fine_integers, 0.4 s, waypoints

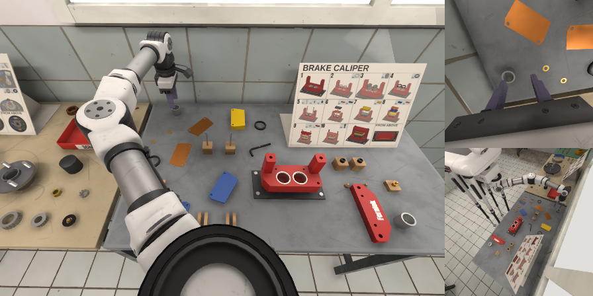R 894 160 99, 0 0 -100, -100 7 0, 49. Base. Head -3 52. Camera 245 -4 604, 62 -3 -79, -5 -100 0
89377,15979,9880,21452,-22949,53,4901,0,0,0,-512,9059

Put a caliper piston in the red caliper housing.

91517,14990,6962,21458,-22996,45,4901,-7,-22,0,-508,9059
